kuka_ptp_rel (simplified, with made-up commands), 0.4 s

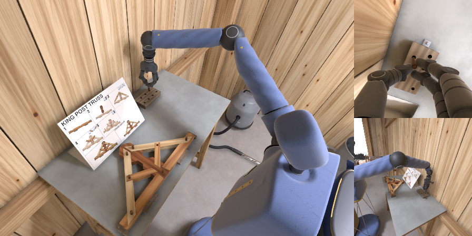R joints 118 23 -132 69 -70 34 -74, 964 -282 101, 1 0 -100, -89 -46 -1, 0, tips 0 -11 176, 15 14 178, -15 6 175. Torso joints 649. Base. Camera 192 523 1024, 36 -56 -74, -78 -62 10

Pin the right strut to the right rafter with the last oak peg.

PTP_REL {A1 4.73, A2 1.63, A3 3.91, A4 11.90, A5 -1.79, A6 -1.97, A7 8.75}
SET_torso({t1 -0.8})
